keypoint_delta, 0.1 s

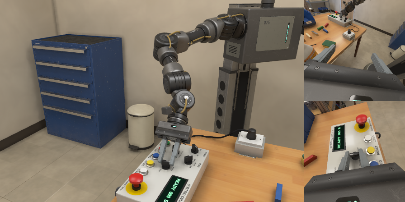R 42 470 676, -29 65 -70, -92 0 38, 28. L 765 312 949, -92 40 -7, -4 8 100, 110. Camera 1310, 0 37 93, 100 1 0

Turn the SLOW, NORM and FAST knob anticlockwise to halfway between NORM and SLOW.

R484499505506501504555501476 L500500500
